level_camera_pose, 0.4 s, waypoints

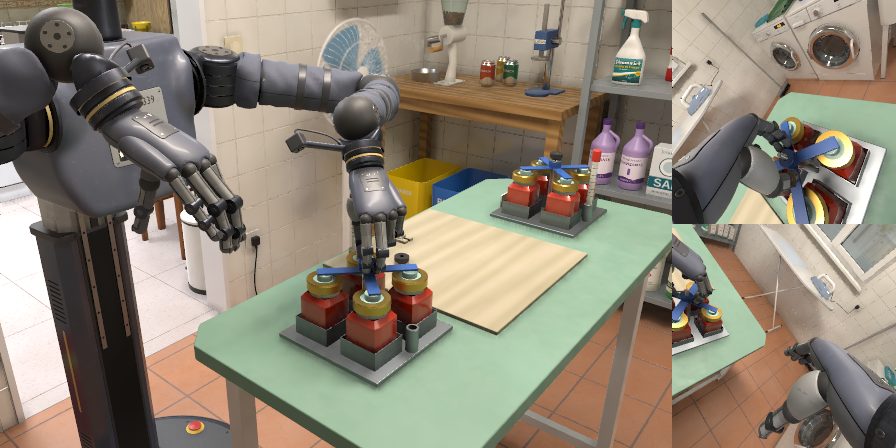R -166 270 625, 0 100 0, 96 0 -28, 96, tips 15 -12 123, 21 106 124, 4 106 125, -13 107 122, -28 104 102. L 43 422 854, 1 100 -2, -25 2 97, 35, tips 15 -22 124, 24 -72 126, 6 -72 126, -10 -40 62, -22 -40 55. Base. Camera 557, 0 39 92, 100 1 0
R458567406500600500596500472096t500500500i500500500m500500500r500500500l500500500 L511605464501600498475502597035t500500500i500500500m500500500r500500500l500500500 B500500500

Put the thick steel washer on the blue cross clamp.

L511596463500600499475501597035r500500504l500500504
